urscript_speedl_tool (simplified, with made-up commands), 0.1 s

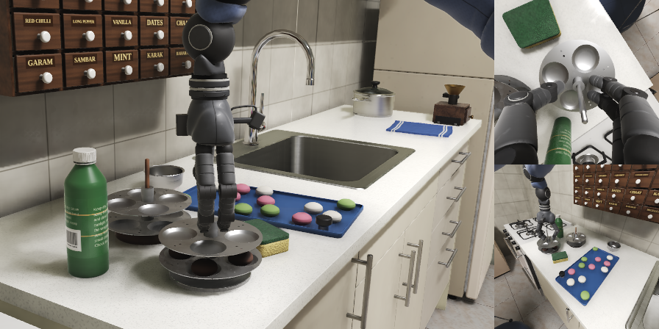R -46 296 834, 3 100 -4, 23 -5 -97, 42, tips 0 -33 177, 15 31 178, -15 31 178. Camera 1307, 1 25 97, 100 -4 0

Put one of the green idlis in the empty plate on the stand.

speedl(in_tool([0.006, 0.012, -0.209, 0.00, 0.00, 0.00]), a=5)
rq_move(185)
set_thumb([0.000, 0.000, 0.000])
set_index([0.000, 0.000, 0.000])
set_middle([0.000, 0.000, 0.000])
